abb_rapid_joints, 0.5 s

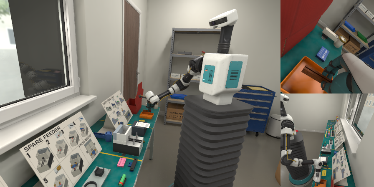R joints -25 50 89 17 -87 131, 185 -623 827, 1 -5 -100, -53 -85 4, 6, tips 15 37 124, 23 58 125, 6 58 124, -10 43 56, -22 42 51. Torso joints 450. Base. Camera 762 746 1424, -31 -91 -27, -95 32 4
MoveAbsJ [-24.6,49.9,88.8,16.6,-86.8,130.6], vmax, fine, tool0;
g_MoveTo 6.3;
Set_thumb [15.1,36.7,123.8];
Set_index [23.3,58.0,125.1];
Set_middle [6.0,58.1,124.4];
Set_ring [-10.0,42.9,55.5];
Set_little [-22.0,41.5,50.7];
Set_torso [449.9];
Set_base [0.0,0.0,0.0];

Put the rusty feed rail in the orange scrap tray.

MoveAbsJ [-21.5,45.2,84.1,11.3,-84.8,128.4], vmax, fine, tool0;
g_MoveTo 0.0;
Set_thumb [18.0,60.8,112.9];
Set_index [21.4,45.1,120.1];
Set_middle [5.5,47.2,119.1];
Set_ring [-10.1,42.8,55.6];
Set_little [-21.5,41.6,51.1];
Set_base [0.0,-0.1,0.0];
